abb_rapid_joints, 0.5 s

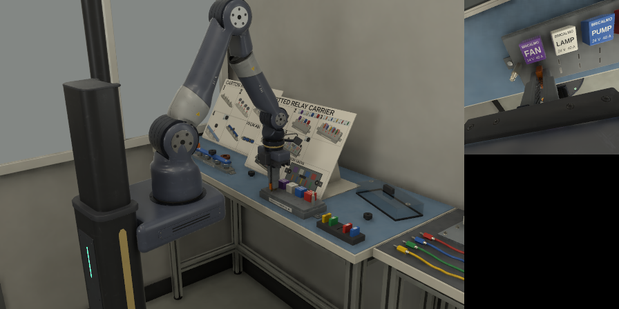R joints 12 36 113 0 31 -4, 388 -68 55, -1 0 -100, -13 -99 0, 8. Torso joints 538. Base. Camera -637 -1034 636, 63 71 -32, 74 -67 -3
MoveAbsJ [11.6,36.5,113.2,-0.3,30.7,-3.8], vmax, fine, tool0;
g_MoveTo 7.7;
Set_torso [538.1];
Set_base [0.0,0.0,0.0];

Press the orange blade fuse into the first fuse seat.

MoveAbsJ [11.7,39.3,113.1,0.1,28.0,-4.3], vmax, fine, tool0;
g_MoveTo 0.0;
Set_base [0.1,0.1,0.0];
